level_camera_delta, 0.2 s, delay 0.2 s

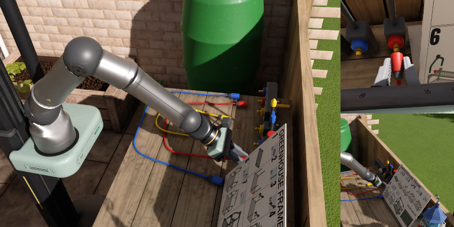R 169 833 709, 75 64 -19, -25 0 -97, 22. Base. Camera 1754, -5 66 75, 100 8 0

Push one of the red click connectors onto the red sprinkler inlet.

R521500495500500500478 B500500500
